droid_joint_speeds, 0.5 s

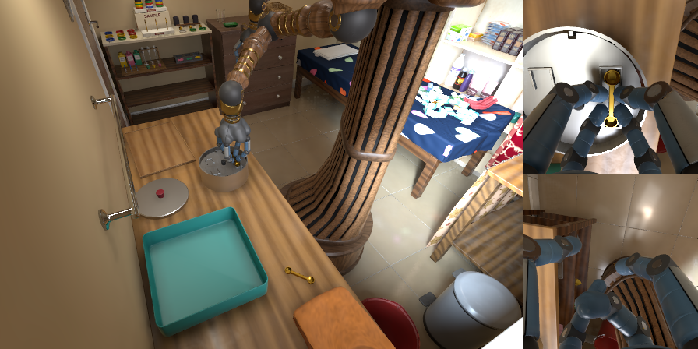R joints 75 108 -116 138 74 -56 -111, 480 -367 219, 14 -1 -99, -99 6 -14, 19, tips 0 -64 179, 23 0 179, 0 -26 113, -22 -1 179. L joints -57 77 121 134 -56 -83 -5, 441 266 88, 4 -8 -100, -20 -98 7, 18, tips 0 19 179, 19 0 179, 0 -19 179, -20 0 179. Torso joints 378. Base. Camera 215 1134 798, 9 -73 -67, -99 -14 1

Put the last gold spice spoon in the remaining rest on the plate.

[0.00, 0.00, 0.00, 0.00, 0.00, 0.00, 0.00, 0.90, 0.000, 0.000, 0.000, 0.000, 0.000, 0.000, 0.000, 0.000, 0.000, 0.000, 0.000, 0.000, -0.01, 0.02, -0.02, 0.02, -0.02, -0.01, 0.00, 0.89, 0.000, 0.004, 0.001, 0.003, 0.000, 0.000, 0.000, -0.003, 0.000, -0.001, 0.001, -0.001, 0.000, 0.000, 0.000, 0.000]
